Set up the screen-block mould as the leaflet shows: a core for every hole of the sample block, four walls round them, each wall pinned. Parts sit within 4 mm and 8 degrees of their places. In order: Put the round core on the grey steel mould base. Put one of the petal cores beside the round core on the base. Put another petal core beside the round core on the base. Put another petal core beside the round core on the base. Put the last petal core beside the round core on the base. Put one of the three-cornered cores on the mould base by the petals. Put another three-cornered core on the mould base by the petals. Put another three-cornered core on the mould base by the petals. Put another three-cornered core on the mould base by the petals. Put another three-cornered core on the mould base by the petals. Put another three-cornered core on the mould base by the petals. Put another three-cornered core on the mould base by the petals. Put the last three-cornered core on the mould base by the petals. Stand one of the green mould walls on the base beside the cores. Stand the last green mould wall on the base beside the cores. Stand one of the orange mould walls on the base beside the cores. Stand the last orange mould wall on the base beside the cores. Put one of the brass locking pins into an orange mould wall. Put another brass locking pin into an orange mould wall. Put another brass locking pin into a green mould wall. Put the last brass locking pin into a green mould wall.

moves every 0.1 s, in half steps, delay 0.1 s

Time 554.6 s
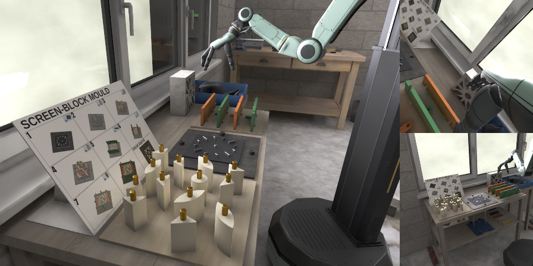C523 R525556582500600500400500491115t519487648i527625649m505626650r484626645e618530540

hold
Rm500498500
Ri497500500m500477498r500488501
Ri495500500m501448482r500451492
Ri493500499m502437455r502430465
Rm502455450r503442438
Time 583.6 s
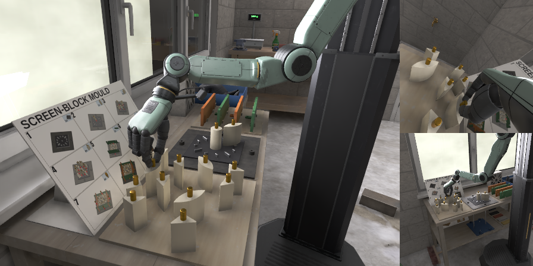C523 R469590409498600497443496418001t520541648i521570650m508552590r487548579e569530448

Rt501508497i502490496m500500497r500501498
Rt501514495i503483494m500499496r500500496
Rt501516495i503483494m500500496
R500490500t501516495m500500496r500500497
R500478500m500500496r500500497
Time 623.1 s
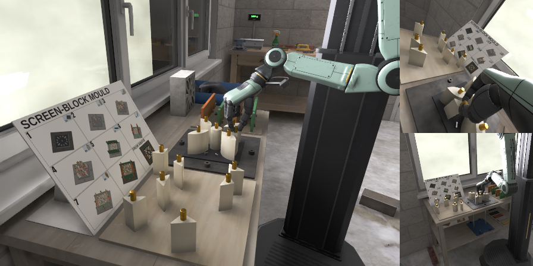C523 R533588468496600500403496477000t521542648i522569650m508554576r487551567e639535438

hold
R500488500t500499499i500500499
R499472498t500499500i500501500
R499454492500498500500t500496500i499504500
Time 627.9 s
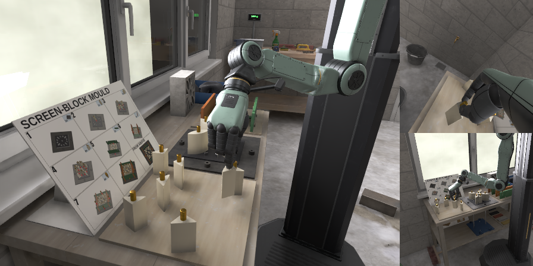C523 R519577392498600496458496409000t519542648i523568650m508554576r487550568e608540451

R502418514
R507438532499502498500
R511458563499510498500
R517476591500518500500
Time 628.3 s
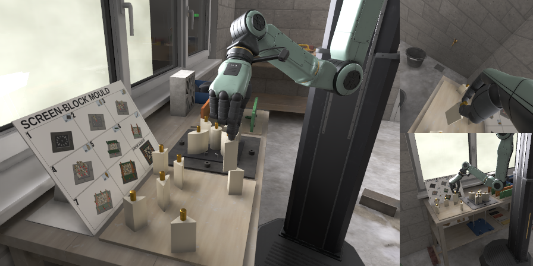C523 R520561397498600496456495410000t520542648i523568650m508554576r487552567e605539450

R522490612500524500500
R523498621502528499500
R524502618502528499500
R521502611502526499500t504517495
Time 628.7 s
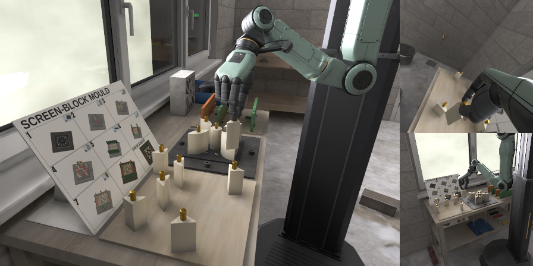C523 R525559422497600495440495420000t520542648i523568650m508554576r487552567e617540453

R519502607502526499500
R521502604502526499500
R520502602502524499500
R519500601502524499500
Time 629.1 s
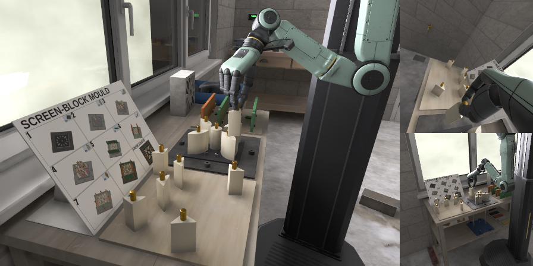C523 R529559445496600495426494433000t520542648i523568650m508554576r487552567e625539449

R518500599504524498500
R518504599504518498500
R517510597
R515520581502504499500
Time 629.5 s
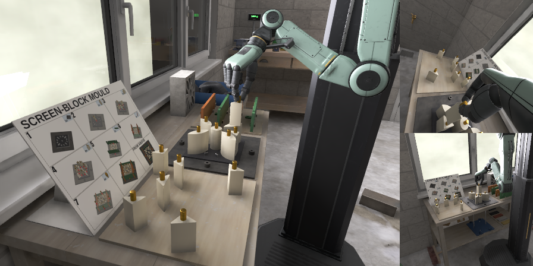C523 R534560466495600496417493445000t520542648i523568650m508554576r487552567e624539445

R510532559
R506532534
R502524514
R502514504
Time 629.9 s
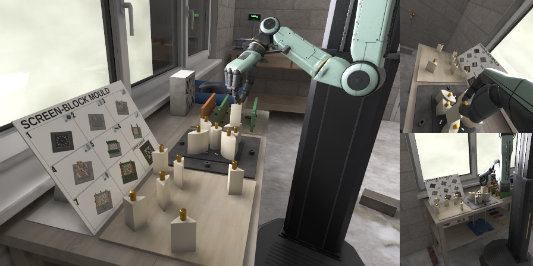C523 R536566477495600496416493446000t520542648i523568650m508554576r487552567e620539446

hold
hold
hold
R498508501503502501500
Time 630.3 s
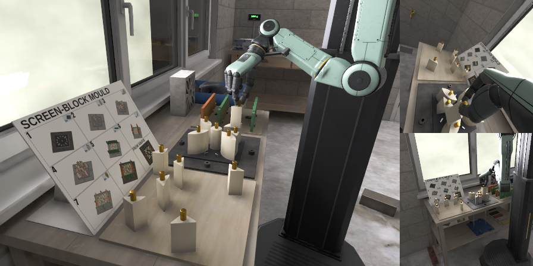C523 R536567478495600496416494446000t520542648i523568650m508554576r487552567e621539445

R498520501503506501500t505517494
R500536500501508502500
R502550499501510502500
R502556499
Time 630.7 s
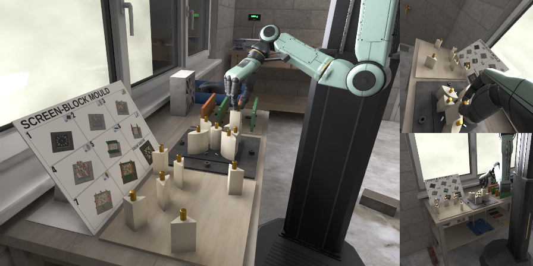C523 R535573478494600497414494449000t522542648i523568650m508554576r487552567e623539443

R500552500
R500540500
R500530500t501516494
R500524500
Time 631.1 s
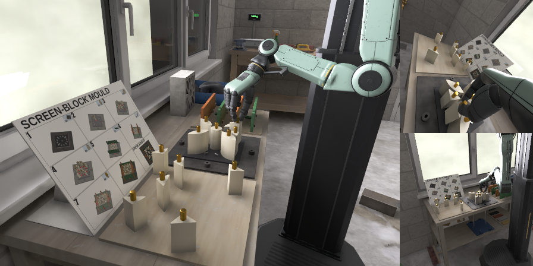C523 R535583478494600498413494451000t523542648i523568650m508554576r487552567e625538441

R500520500
R500516500
R502514499
R502514499
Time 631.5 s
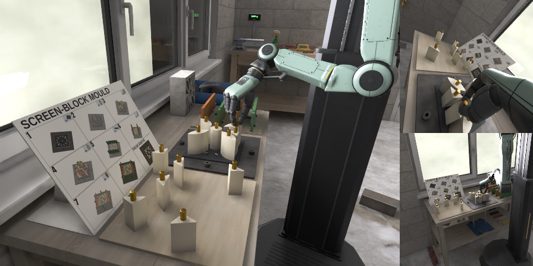C523 R535587478494600498413494451000t521542648i523568650m508554576r487552567e626538441

hold
hold
hold
R500500500t501508498i500491497
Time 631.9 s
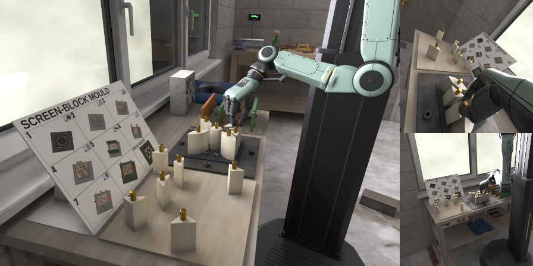C523 R535588478494600498413494451000t521542648i523568650m508554576r487552567e626538440

Rt500501500i500499500
R500502500t500499500i500501500
R500500500
R500488500t501500500i500501500
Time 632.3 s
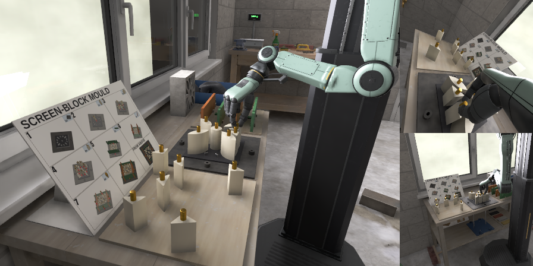C523 R535589478494600498413494451003t521540648i522569651m508554576r487552567e626538440

R499474498t501500500i500501500
R499458494t500496500i500505500m500500501r500500501
R497450484500498500500t499495500i499507500m500501504r500498505
R494456461500490500500i499505500m500499508r500499506
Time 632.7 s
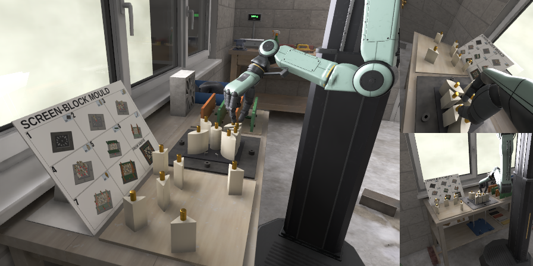C523 R535582477494600498413494451006t521538648i522573650m508554577r487552568e626538441

R490470437499484498500t499499500i499502500m500499505r500499506
R487486414499478498500t499501500m500499507r500499506
R484498402497474499500t499501500m500498505r500498505
R484502396498472501500r500498504
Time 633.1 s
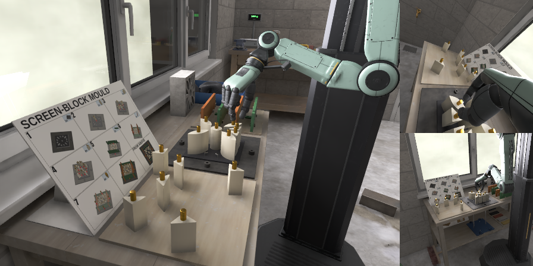C523 R533576461495600498421495440010t520536648i521576650m508553586r487550576e629538442

R484504396498472501500i499500500m500500503
R484504396497474499500
R484504396497474499500r500500501
R484504396498472501500
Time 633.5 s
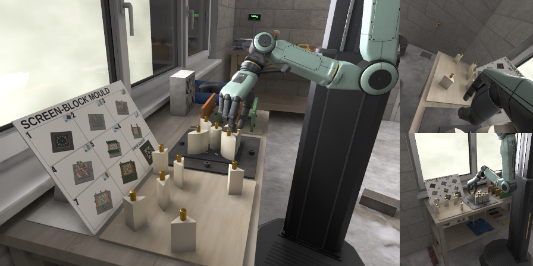C523 R529577439497600498434496425009t520536648i521577651m508552589r487548579e630538448

R484504396498472501500
R483504399497474499500
R485504415497478499500
R490502435498482501500
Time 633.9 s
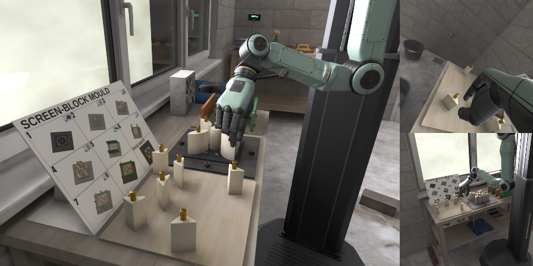C523 R526578416498600498451498413009t520536648i521577651m508552589r487548580e622539453

R495500457496488502500
R498502475496494500500
R497500488
hold
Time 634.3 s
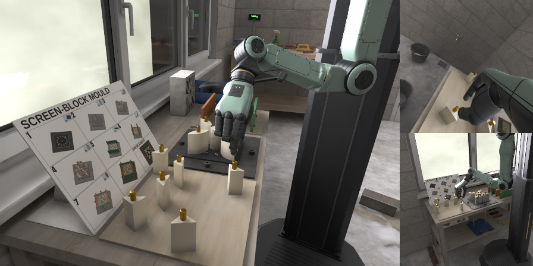C523 R525578408499600497458497409009t520536648i521577651m508552589r487548580e617540453

R498500501500500500500
hold
R500504500
R500514500
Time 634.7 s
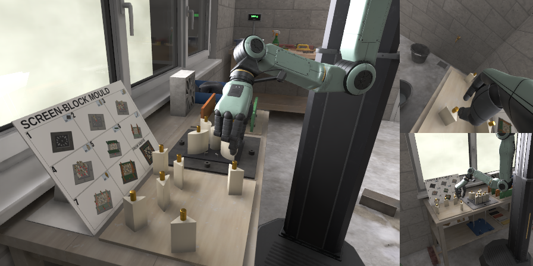C523 R525578408499600497458497409009t520536648i521577651m508552589r487548580e616540453

R501528502
R501542502
R500550500t500501500i501496500
R500540500t500504500i501493500
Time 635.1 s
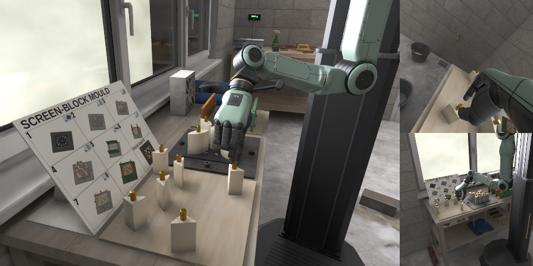C523 R525585408499600497458497409009t520536648i521576651m508552589r487548580e617540453

R502526499i501493500
Rt500504500i501493499
Rt500504500i501493499
Rt500501499i500497499
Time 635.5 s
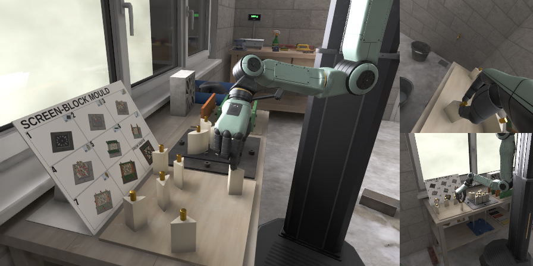C523 R525590408499600497458497409002t520539649i522569651m508552590r487548580e618540454

Rt500507497i501492497m500500498r500500498
Rt501514495i502486494m500499496r500500496
Rt502518495i503483494
Rt502517495i503484494m500500496r500500496
Rm500500496r500500497
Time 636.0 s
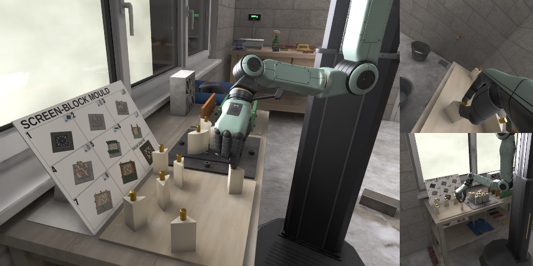C523 R525590408499600497458497409000t520540648i522567650m508552586r487548576e618540454

Rm500500496r500500497
Rm500500496r500501497
hold
Rm500500496r500501497
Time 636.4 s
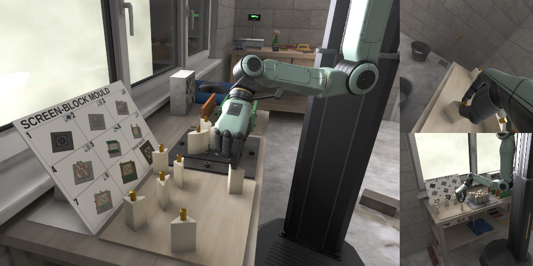C523 R525590408499600497458497409000t520541648i522567650m508552581r487549572e618540454

R500498500
R498486501m500501497r500501497
R498468501
R500442500
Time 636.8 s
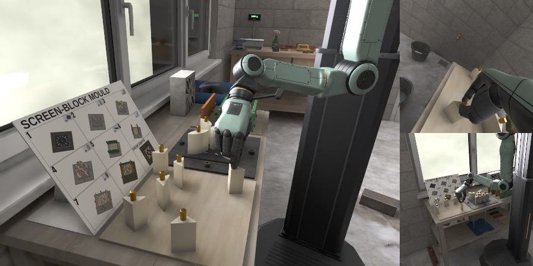C523 R525589408499600497458496409000t520541648i522567650m508552577r487550569e618540454

R500418500m500501499r500502499
R500406500
R500408504
R497426523
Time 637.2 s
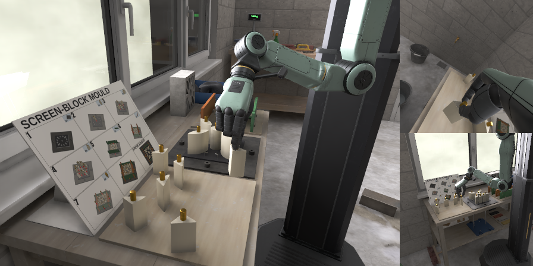C523 R525573408498600497458496410000t520541648i522567650m508554576r487552567e616540453

R492446547500504500500
R486468580500512500500
R483482607499520498500
R482494621499524498500
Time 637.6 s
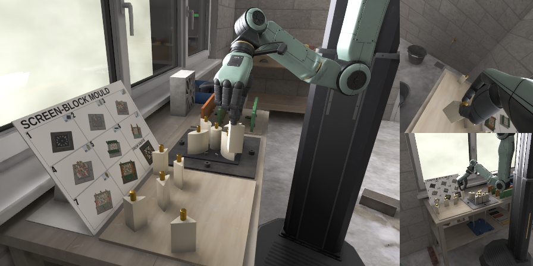C523 R523560418497600496454495411000t520541648i522567650m508554576r487552567e612540453

R480500622500524500500
R480504617500518500500
R484508609502512499500
R486520589
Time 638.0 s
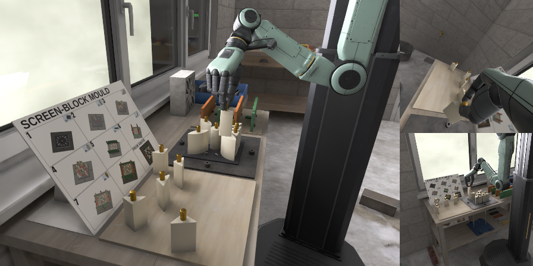C523 R519559444496600494440493420000t520541648i522567650m508554576r487552567e610540453

R490532563502502499500
R493532535503502501500
R499524513
R502514504t503516495
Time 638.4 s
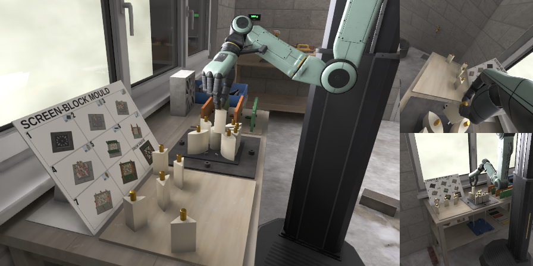C523 R516565459496600495438493422000t520541648i522567650m508554576r487552567e607539455

R500506500502500499500
R500500500
hold
R500500500
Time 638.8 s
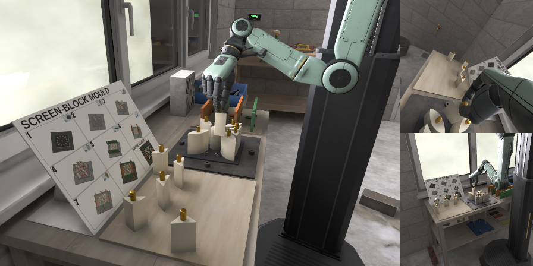C523 R517567459497600496437494422000t520541648i522567650m508554576r487552567e608540455

R500508500
R499516498502502499500
R499532498502504499500
R499548498502504499500
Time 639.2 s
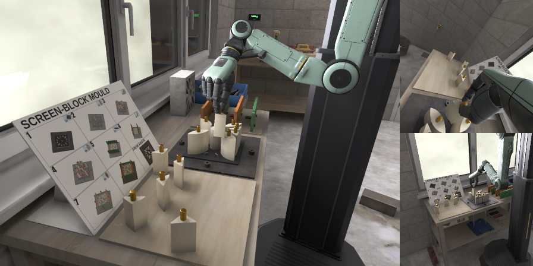C523 R517569459497600496437495423000t520541648i522567650m508554576r487552567e608540455

R502556499
R502554499
R500542500500502500500
R500530500
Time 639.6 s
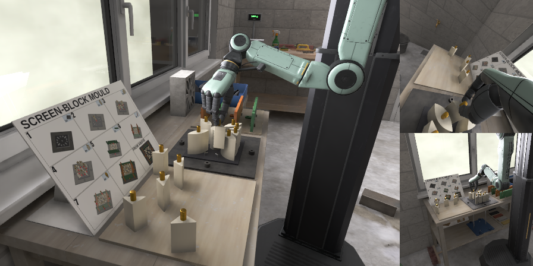C523 R517580459498600497436496424000t520541648i522567650m508554576r487552567e611540453

R500522500
R500520500
R500516500
R500514500
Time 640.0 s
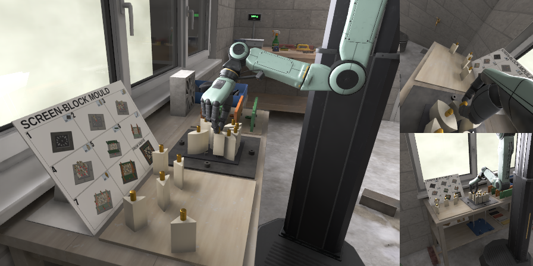C523 R516586459498600497435496424000t520541648i522567650m508554576r487552567e612540453

hold
hold
hold
R500502500t502509497i501491497
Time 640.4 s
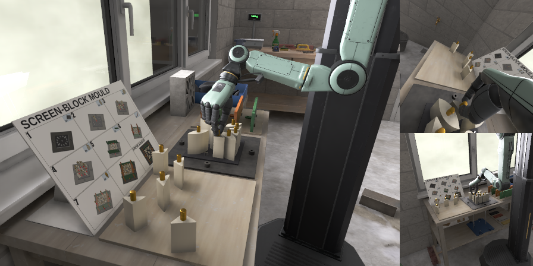C523 R516588459498600497435496424000t520541648i522567650m508554576r487552567e612540453

Rt500501500i500499500
Rt500499500i500501500
R500498500
R502486499t500499500i500500499
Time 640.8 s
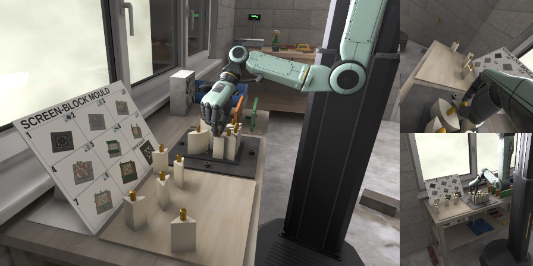C523 R516589459497600497435496424003t520539648i522569650m508554576r487552567e612540453

R501472497i500501500
R499456492t500496500i499504500
R495448478500502500500i499508500m500499506r500498505
R488456451500508500500m500499505r500496508
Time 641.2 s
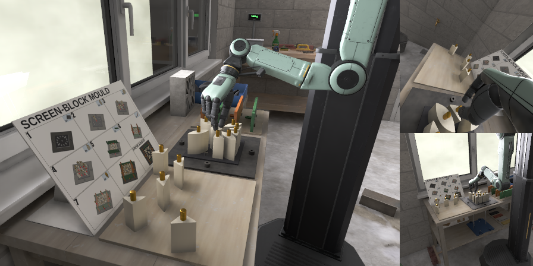C523 R516581458497600497435496424007t520536648i522571650m508554576r487552567e612540453

R482472423500514500500t499500500i499504500m500499509r500497508
R480488406500518500500m500500505r500499506
R477498401498522501500t500501500m500501505r500500504
R477502401498522501500m500500503r500500503
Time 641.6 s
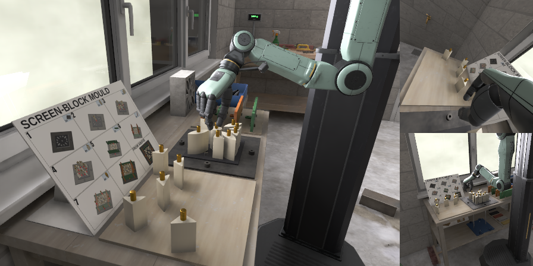C523 R512576441498600498426497432010t519535648i521577650m508552585r487549577e614540452

R477502401498522501500m500500503
R477502401499522503500m500500502r500500501
R477502399499522503500m500500502
R476502397498524501500
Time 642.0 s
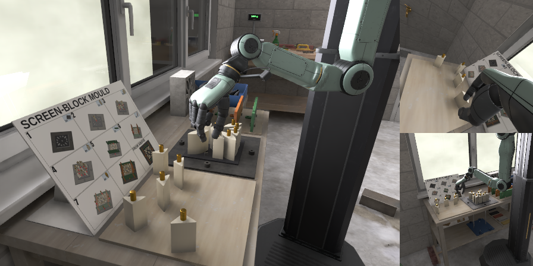C523 R507576419497600499416497446010t519536648i521577650m508553588r487548579e614540453

R475502395498524501500
R473504392499524503500
R474504387499524503500
R473504381498526501500
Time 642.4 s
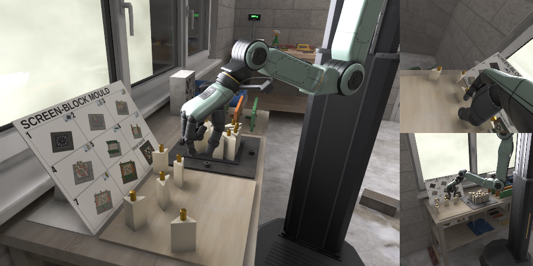C523 R501577396497600500407497462009t519536648i521577650m508552589r487548579e606539450

R472502379498526501500
R472502384498526501500
R476502397498524501500
R482500416499518503500
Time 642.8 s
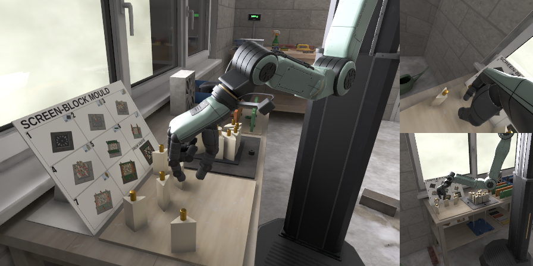C523 R495578370497600500402497482009t520536648i521577650m508552589r487548579e592536437

R487500438499512503500
R492500460500508500500
R496498480500504500500
R499500492
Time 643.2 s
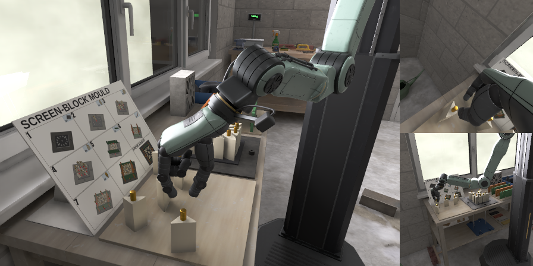C523 R493578358497600501401497491009t520536648i521577650m508552589r487548579e585532426

hold
hold
R501512502
R501526502
